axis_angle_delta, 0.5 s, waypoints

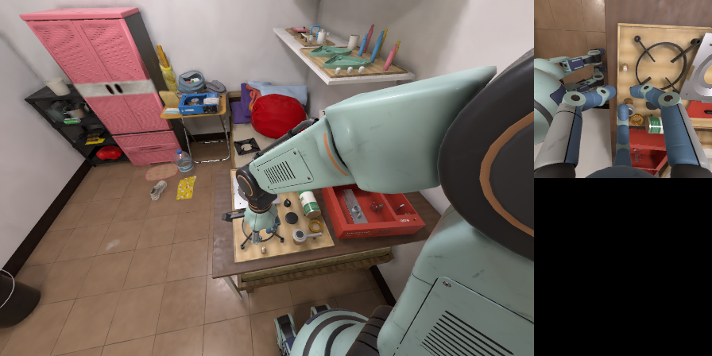R 299 158 194, -2 0 -100, 86 -50 -1, 26, tips 0 -21 147, 18 10 147, -18 11 147. Base. Camera 51 194 725, 65 -14 -74, -21 -98 0

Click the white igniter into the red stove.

position: 0.1 0.0 -10.9; rotation: -0.46 -0.88 -0.07 0.5; gripper: 2.6; thumb: 0.0 0.0 0.0; index: 0.0 0.1 0.0; middle: 0.0 0.0 0.0
base: 0.0 0.0 0.0
